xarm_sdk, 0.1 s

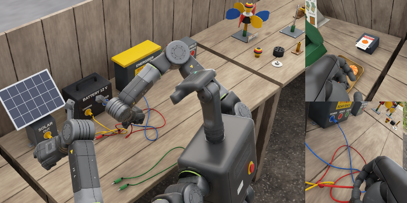R 457 -77 100, 14 -8 -99, -10 -99 7, 0, tips 18 39 105, 20 49 107, 7 45 62, -10 43 56, -22 42 51. L 468 338 287, 21 -37 -90, -77 -64 8, 12, tips 17 -28 106, 17 -66 108, 6 -43 74, -10 -40 66, -21 -39 59. Base. Camera -245 975 1236, 38 -68 -63, -87 -49 0
right.set_servo_cartesian([456.9, -76.7, 100.2, 176.1, -8.3, -5.0])
right.set_gripper_position(0)
right.move_thumb(18.0, 38.5, 105.1)
right.move_index(19.8, 48.6, 107.5)
right.move_middle(6.8, 44.9, 62.4)
right.move_ring(-10.3, 43.3, 55.9)
right.move_little(-22.0, 41.7, 50.9)
left.set_servo_cartesian([468.4, 338.0, 287.3, 174.8, -24.8, -48.1])
left.set_gripper_position(103)
left.move_thumb(17.1, -28.0, 106.3)
left.move_index(17.4, -66.2, 107.8)
left.move_middle(6.0, -43.0, 73.7)
left.move_ring(-9.7, -39.9, 65.9)
left.move_little(-21.2, -38.9, 59.4)
base.move(0.0, 0.0, 0.0)

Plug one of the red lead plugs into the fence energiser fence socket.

right.set_servo_cartesian([457.5, -77.1, 100.3, 176.1, -8.2, -5.0])
right.move_thumb(19.1, 46.8, 101.5)
right.move_index(21.6, 39.1, 100.5)
right.move_middle(6.8, 44.9, 62.8)
right.move_ring(-10.8, 43.7, 55.3)
right.move_little(-21.3, 40.8, 51.5)
left.set_servo_cartesian([468.5, 338.0, 287.1, 174.9, -24.8, -48.2])
left.set_gripper_position(107)
left.move_thumb(17.6, -27.1, 106.6)
left.move_middle(5.7, -43.1, 73.5)
left.move_ring(-9.7, -39.9, 65.8)
left.move_little(-21.0, -38.9, 59.4)
